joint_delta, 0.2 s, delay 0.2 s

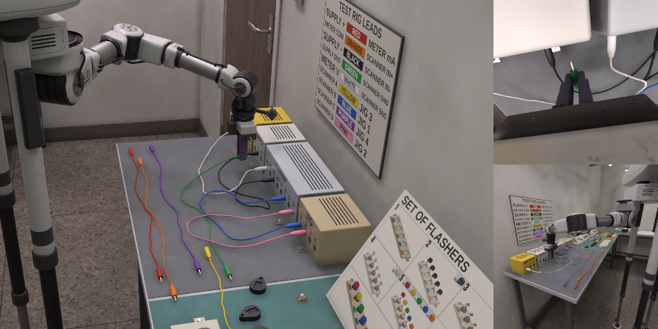R joints -43 90 102 98 -87 -78 -38, 756 -49 58, 1 0 -100, -30 -96 0, 10. Torso joints 669. Base. Camera -253 -1430 946, 53 71 -47, 82 -58 5

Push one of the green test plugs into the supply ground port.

R527486502455505502547490 B500500500
